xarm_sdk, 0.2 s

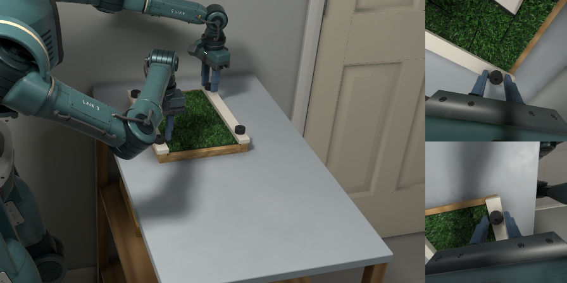R 399 118 57, -1 1 -100, -99 -16 1, 35. L 585 394 53, -1 -1 -100, -40 92 0, 35. Base. Camera 154 -1395 1001, 21 82 -53, 98 -20 7
right.set_servo_cartesian([398.9, 118.4, 56.5, 179.6, 0.6, -80.7])
right.set_gripper_position(267)
left.set_servo_cartesian([585.0, 393.9, 53.5, -179.7, -0.9, -156.3])
left.set_gripper_position(274)
base.move(0.0, 0.0, 0.0)

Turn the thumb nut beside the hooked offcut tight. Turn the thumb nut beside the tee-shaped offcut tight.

right.set_servo_cartesian([399.0, 118.4, 56.5, 179.5, 1.1, -53.7])
left.set_servo_cartesian([585.0, 393.9, 53.5, -180.2, -0.8, -129.8])
